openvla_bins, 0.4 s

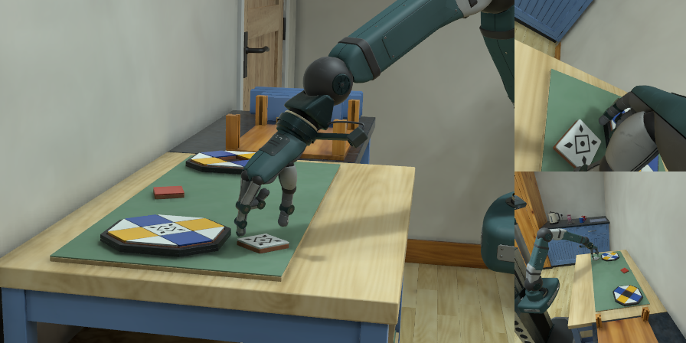R 8 77 1290, -11 94 33, -77 13 -63, 45, tips 16 6 124, 15 87 125, 6 44 74. Camera 408, 2 -97 -22

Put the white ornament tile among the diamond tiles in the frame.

128 131 128 129 127 129 118 128 128 128 128 128 128 128 128 128
